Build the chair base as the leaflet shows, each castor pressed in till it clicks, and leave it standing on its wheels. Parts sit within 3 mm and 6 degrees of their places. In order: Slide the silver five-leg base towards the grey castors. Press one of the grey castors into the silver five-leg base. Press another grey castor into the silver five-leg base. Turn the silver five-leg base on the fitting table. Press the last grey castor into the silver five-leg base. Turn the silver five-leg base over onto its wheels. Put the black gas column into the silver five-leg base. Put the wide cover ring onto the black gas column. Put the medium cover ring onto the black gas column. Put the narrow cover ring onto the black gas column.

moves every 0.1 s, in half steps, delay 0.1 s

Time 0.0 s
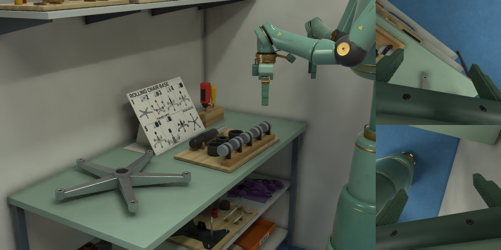C518 R640610771501600501515499599110e648558698 L562601631500600500484500401110e613552579

hold
B501502499
B504506495
B509512491
R498498497 B514518487
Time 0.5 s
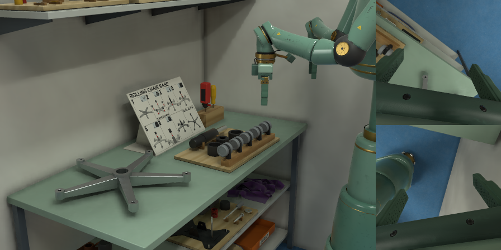C518 R640610770501600500516499599110e647558698 L561601631499600500484500401110e612552578

B518523482
B522528478
B525533474
B528537472
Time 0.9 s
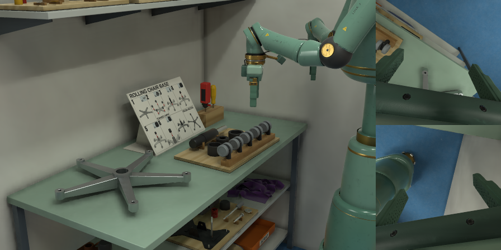C518 R638610762501600500521499598110e642558690 L552601627500600500478500402110e601552573

B531540470
B533542468
B533543466
B534543466
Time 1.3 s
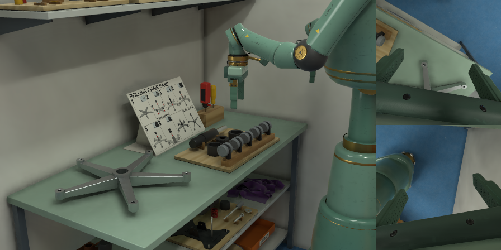C518 R635610749501600501530499595110e633558678 L536601623500600500469500405110e581552564

B533542467
B532541469
B530539471
B527535473
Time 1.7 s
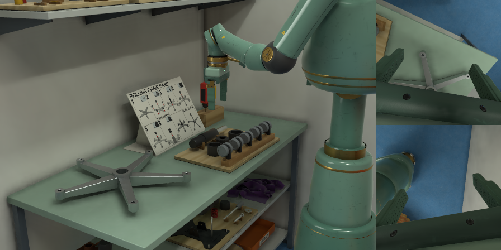C518 R630610736501600500539499592110e621558665 L520601620500600500460500408110e559552558

B524531476
L504498501 B521527479
B517522483
B512516488
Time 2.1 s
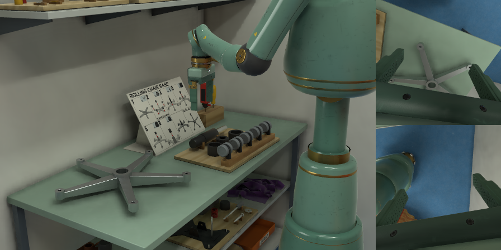C518 R626610727501600500545499589110e611558657 L508601619500600500454500411110e541552554

B507510493
hold
hold
hold
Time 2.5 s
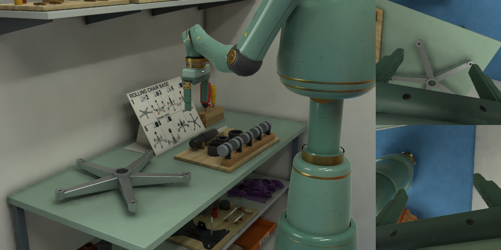C518 R624610724501600500547499588110e608558654 L505601619500600500452500412110e536552553

hold
hold
hold
hold
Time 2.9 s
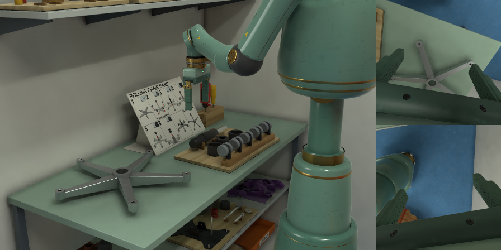C518 R624610725501600500547499588110e608558654 L505601619500600500452500412110e536552553

hold
hold
R500508500e483504504 L500508500e500508500
R500520500e466510508 L499520499e500522500
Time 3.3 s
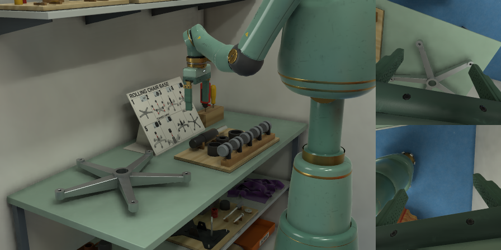C518 R625610725501600500547499588110e608558654 L505601619500600500452500412110e536552553

R499534499e462522509 L499534499e500536500
R500544500e465528509 L500544500e500542500
R500554500e469530510 L503554500e499544499
R500550500e476532508 L501550499e499542499
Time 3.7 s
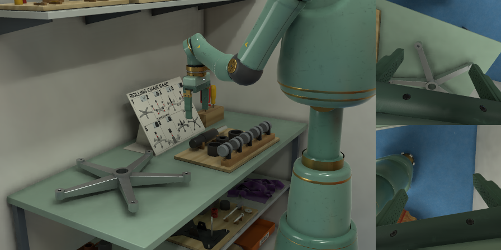C518 R625619725501600500547499588110e601562656 L505610619500600500452500412110e536558553

R500540500e482534505 L499542499e500542500
R501538499e485536505 L499540499e500542500
R500540500e485536505 L500540500e500542500
R500540500e488536505 L500540500e500542500
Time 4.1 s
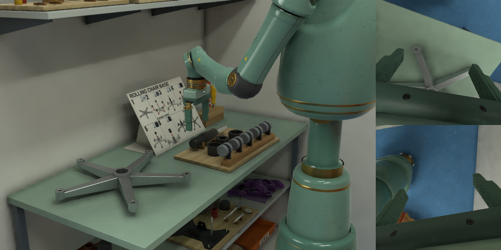C518 R625628725501600500547499588110e597570657 L505620619500600500452500412110e536567552

R500538500e488536505 L500538500e500542500
R500540500e486536506 L503540500e500542500
R501540499e486536506 L501540499e500544500
R500540500e483536507 L500542500e500544500
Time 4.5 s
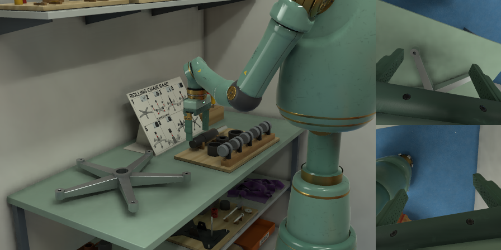C518 R625637725501600500547499588110e594577659 L505628619500600500452500412110e536576552

R500540500e483534507 L500540500e500544500
R500532500e482532508 L500532500e500544500
R500518500e482522508 L500520500e501532501
Re486506506
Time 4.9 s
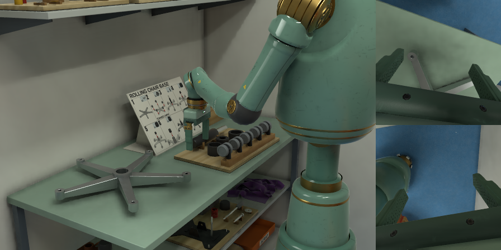C518 R625645725501600500547499588110e591585660 L505636619500600500453500412110e535586552

hold
L501498499
hold
hold
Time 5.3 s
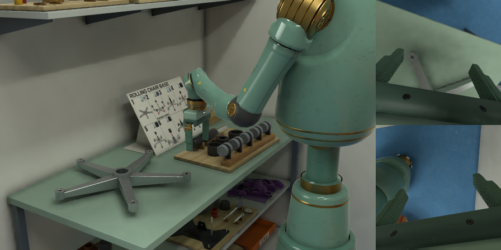C518 R625645725501600500547499588110e589585661 L505636619500600500452500412110e536587553

hold
L499500501501498501500
L492496506503496505500
L485492511505492510500
L478488518509488514500e486494495
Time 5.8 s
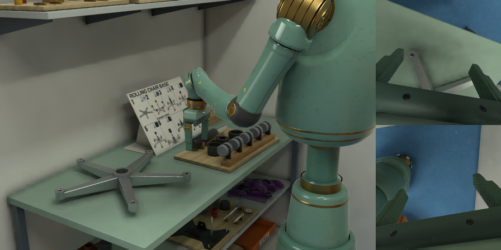C518 R625645725501600500547499588110e589585661 L504636620497600502454500411110e536587553

L473484524512484516500e480492493
L465480530515482522500e480492493
L460472536521480524500e480492493
L457464542526480528500e477492490
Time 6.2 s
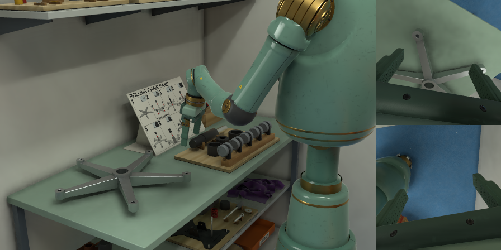C518 R624645725501600500547499588110e589585661 L497632625483598510465504406110e532586552

L455456551532480531500e472490489
L457450558539482532500e471488488
L457438563546486533500e469484483
L466428569553492531500e468482482
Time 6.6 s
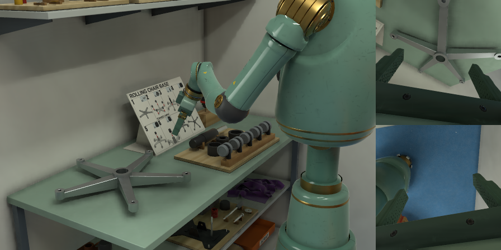C518 R624645725501600500547499588110e589585661 L488622637460587529476521405110e527584550

L479418572557498529500e463482481
L496412574560506526500e462480480
L514408574561516522500e462476480
L540406570562526518500e462474477
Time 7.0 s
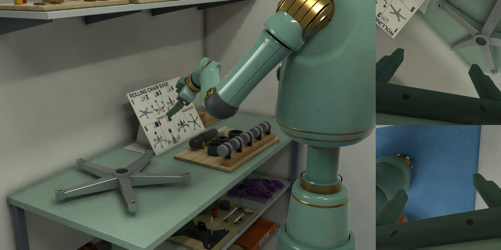C518 R625645725501600500547499588110e589585661 L485605652445559560469552420110e519580547

L567412560560538511500e462472474
R501500499 L595424547554550505500e461470471
L617438531545560500500e460466473
L620444513536566502500e460464473
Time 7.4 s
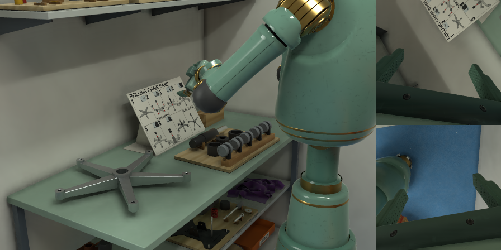C518 R625645725501600500547499588110e589585661 L500588664465524591447575460110e512574542

L597436496526568515500e459458471
L567428482522566533500e457452473
L551432470517564544500
L549450463509564550500e463446481
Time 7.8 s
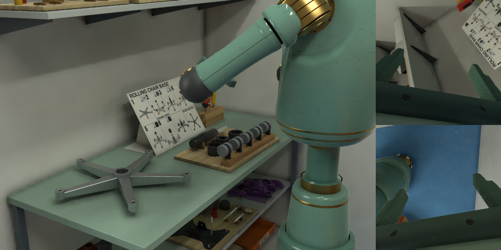C518 R625645725501600500547499588110e589585661 L519575662510506599427568503110e503565537

L554466460500566554500e468444491
L555482456492564557500e470444500
L544498451486560557500e472444504
L526512443479556556500e475442507
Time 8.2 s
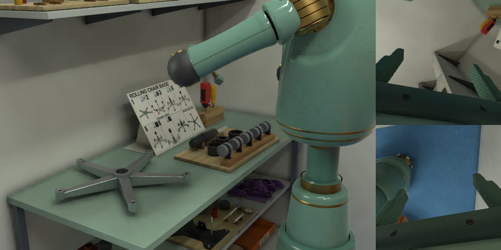C518 R625645725501600500547499588110e589585661 L529569653548519585416537539110e496554534

L505522437474550557500e479442508
L483526434469542556500e482442505
L463526433468536554500e483444504
L449522431463528553500e486446504
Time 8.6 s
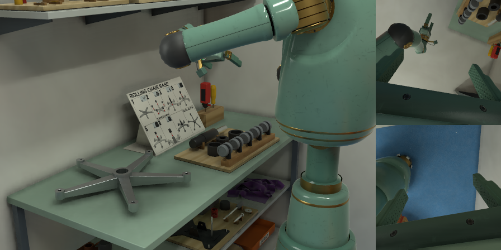C518 R624645725501600500547499588110e589585661 L529574640558556559423514562110e491542534

L438514431462520549500e487444502
L431504436464514546500e490446505
L428496439464510543500e493452502
L430486440465504539500e495454503
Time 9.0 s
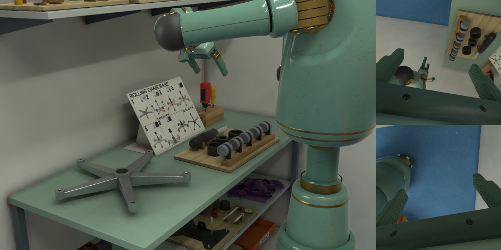C518 R625645725501600500547499588110e589585661 L515577625540585534428506570110e489531534

L433480446468500536500e496456502
L439476451472496531500e497462500
L446472455475494528500e499468501
L455472460479494524500e500474500
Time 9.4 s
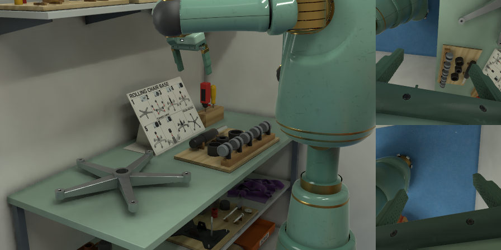C518 R625645725501600500547499588110e589586661 L501572614517597514426503567110e488523534

L463474467483494519500e500474500
L470476473485492516500e500480500
L478482480488494513500
L484484485492496509500
